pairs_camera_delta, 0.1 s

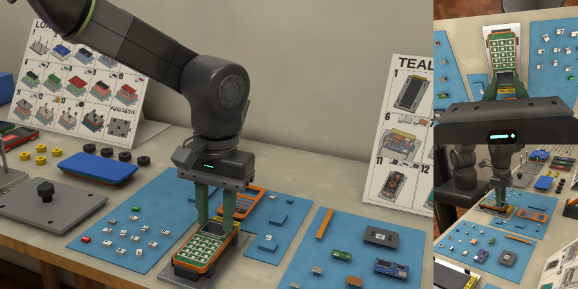R -2 121 734, -1 92 40, -90 -18 39, 33. Camera 454, 1 -92 -40

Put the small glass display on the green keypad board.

position x=+0 y=+0 z=+0 grip=-13
